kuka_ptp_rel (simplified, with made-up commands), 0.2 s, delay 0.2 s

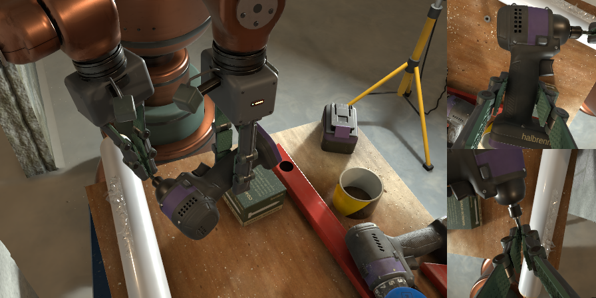R joints 98 -3 -69 42 -90 80 -2, 530 307 186, 0 20 -98, 91 -41 -8, 4. L joints 33 85 -19 124 86 -95 6, 504 445 216, 10 4 -99, -62 -78 -9, 42. Torso joints 366. Camera 896 587 731, -62 -25 -75, -39 92 2

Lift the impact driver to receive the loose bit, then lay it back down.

R: PTP_REL {A1 0.44, A2 1.06, A3 0.29, A4 1.60, A5 0.26, A6 0.66, A7 0.96}
R: GRIP(40.0)
L: GRIP(33.1)
